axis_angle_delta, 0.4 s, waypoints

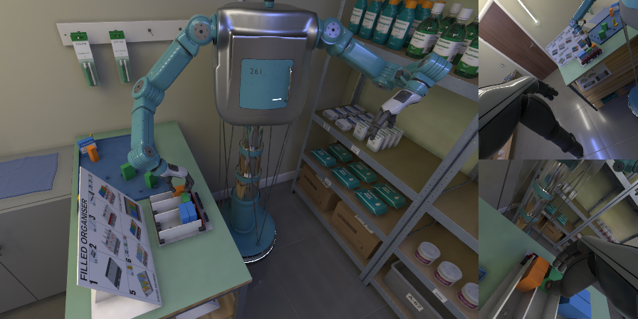R 310 -346 112, 1 2 -100, -18 98 2, 31, tips 15 24 125, 21 69 125, 4 70 125. L 401 330 421, 0 0 -100, -42 91 0, 96, tips 15 12 123, 21 -106 124, 4 -106 125. Base. Camera 1044 -264 857, -76 15 -63, 14 99 6

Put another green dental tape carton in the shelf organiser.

right position: -8.5 -8.0 0.7; rotation: -0.12 0.02 -0.99 24.8; gripper: 3.1; thumb: -0.1 0.0 0.0; middle: 0.0 0.0 0.0
left position: -0.1 0.0 0.0; rotation: 0.87 -0.49 0.04 0.1; thumb: 0.0 0.0 0.0; index: 0.0 0.0 0.0; middle: 0.0 0.0 0.0
base: 0.0 0.0 0.0
